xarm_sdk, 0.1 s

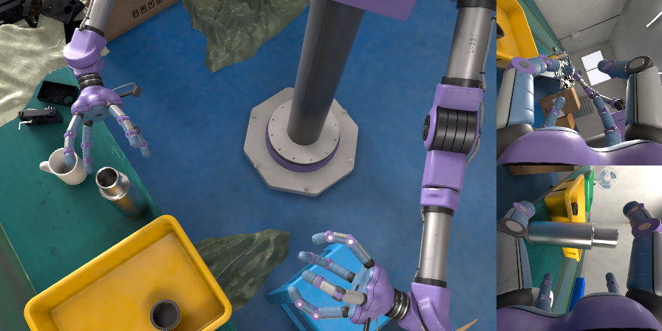R 597 -417 174, 78 59 -21, 55 -49 68, 195, tips 0 -110 179, 110 0 179, 0 110 179, -110 0 179. L 714 129 303, -4 -99 12, 43 9 90, 100, tips 0 59 179, 60 0 179, 0 -60 179, -59 0 179. Camera 879 55 1289, -32 -11 -94, -34 94 0
right.set_servo_cartesian([597.5, -417.3, 173.5, 107.5, -44.9, 114.8])
right.set_gripper_position(850)
right.move_thumb(0.0, -110.2, 178.7)
right.move_index(109.8, 0.1, 179.0)
right.move_middle(0.0, 109.5, 178.6)
right.move_ring(-110.2, 0.3, 179.0)
left.set_servo_cartesian([714.1, 128.9, 303.0, 82.2, 25.3, -5.6])
left.set_gripper_position(436)
left.move_thumb(0.0, 59.3, 178.5)
left.move_index(60.0, -0.1, 178.9)
left.move_middle(0.2, -60.5, 179.1)
left.move_ring(-59.5, -0.2, 178.9)

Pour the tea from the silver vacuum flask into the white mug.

right.set_servo_cartesian([599.0, -412.1, 158.1, 106.6, -43.9, 110.7])
right.move_thumb(0.0, -110.5, 178.5)
right.move_index(109.5, 0.1, 179.0)
left.set_servo_cartesian([714.1, 129.0, 302.9, 82.2, 25.3, -5.6])
left.set_gripper_position(434)
left.move_thumb(0.0, 59.2, 178.6)
left.move_index(61.0, -0.1, 178.8)
left.move_middle(0.2, -60.2, 179.0)
left.move_ring(-60.1, -0.2, 178.8)
